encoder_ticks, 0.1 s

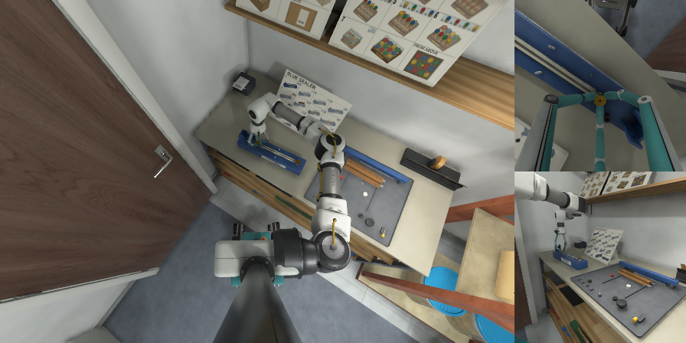R joints 81 18 -90 63 -97 83 159, 621 -20 86, -1 1 -100, 40 92 1, 18, tips 0 -15 198, 13 7 199, -15 8 199. Torso joints 404. Base. Camera 47 -8 1103, 36 -1 -93, -3 -100 0
2966,2258,1026,2764,947,2990,3853,18,0,-15,198,13,7,199,-15,8,199,404,0,0,2048

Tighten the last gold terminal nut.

2965,2258,1028,2764,946,2991,3906,19,0,-16,198,14,8,199,-16,8,199,404,0,0,2048
